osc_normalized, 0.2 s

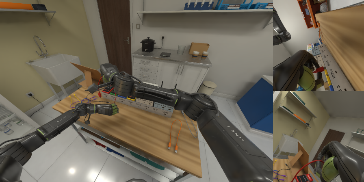R 529 218 374, 51 51 -69, 62 34 71, 0, tips 18 38 106, 19 51 107, 7 45 63, -10 43 56, -22 42 51. L 544 185 109, 79 -48 -38, 49 87 -7, 3, tips 17 -32 107, 18 -57 109, 6 -44 74, -10 -40 66, -21 -39 60. Base. Head 4 39. Camera 110 9 628, 77 5 -63, 7 -100 0

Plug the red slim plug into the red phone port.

[0.000, 0.000, 0.000, 0.000, 0.000, 0.000, 1.00, 0.000, 0.000, 0.000, 0.000, 0.000, 0.000, 0.000, 0.000, 0.000, 0.000, 0.000, 0.000, 0.000, 0.000, 0.000, 0.003, -0.005, 0.005, 0.000, 0.000, 0.000, 0.99, 0.006, -0.038, -0.016, 0.004, 0.027, -0.021, 0.001, 0.000, -0.016, 0.000, 0.001, -0.014, 0.007, 0.001, -0.014, 0.000, 0.000, 0.000, 0.000, 0.000]
